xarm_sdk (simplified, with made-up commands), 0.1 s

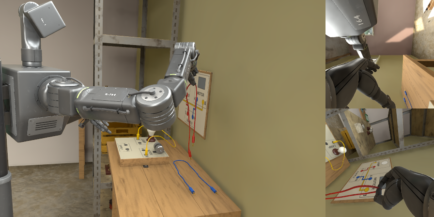R 554 -332 379, 59 -14 -80, 52 82 24, 0, tips 14 32 91, 16 44 91, 5 38 52, -8 36 47, -18 35 43. L 301 -94 164, 34 -78 -52, 69 59 -42, 81, tips 13 10 103, 18 -89 104, 3 -90 105, -11 -90 102, -24 -88 86. Base. Camera -267 -942 492, 71 67 -21, 69 -72 7
right.set_servo_cartesian([553.9, -331.9, 379.2, 163.1, 33.8, 138.3])
right.set_gripper_position(0)
right.move_thumb(14.4, 32.5, 90.6)
right.move_index(15.9, 43.6, 91.3)
right.move_middle(5.4, 38.1, 52.5)
right.move_ring(-8.3, 35.7, 47.0)
right.move_little(-18.1, 34.9, 42.8)
left.set_servo_cartesian([301.3, -94.3, 164.1, -141.2, 47.9, 161.0])
left.set_gripper_position(850)
left.move_thumb(12.6, 10.4, 103.3)
left.move_index(17.7, -89.1, 104.2)
left.move_middle(3.4, -89.5, 105.2)
left.move_ring(-10.5, -90.1, 102.1)
left.move_little(-23.7, -87.9, 85.7)
base.move(0.0, 0.0, 0.0)

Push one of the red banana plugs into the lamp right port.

right.set_servo_cartesian([553.7, -331.9, 379.4, 163.1, 33.8, 138.3])
right.set_gripper_position(4)
right.move_thumb(15.8, 39.9, 87.3)
right.move_index(17.0, 37.5, 87.9)
right.move_middle(5.3, 37.4, 53.2)
right.move_ring(-8.5, 35.7, 46.9)
right.move_little(-17.6, 34.5, 43.1)
left.set_servo_cartesian([301.2, -94.4, 164.1, -141.2, 47.9, 161.0])
base.move(-0.1, 0.0, 0.0)
